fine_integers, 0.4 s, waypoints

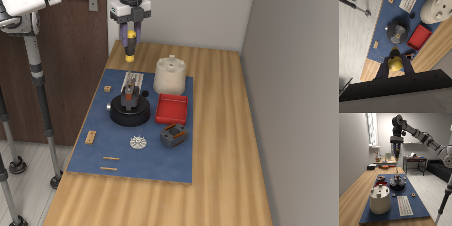R 669 -17 326, 0 0 -100, 52 85 0, 32. Base. Camera 1122 -901 827, -26 75 -61, 92 38 8
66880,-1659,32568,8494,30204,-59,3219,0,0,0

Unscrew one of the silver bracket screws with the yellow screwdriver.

66889,-1937,32550,20929,23397,-71,0,-4,-26,-1
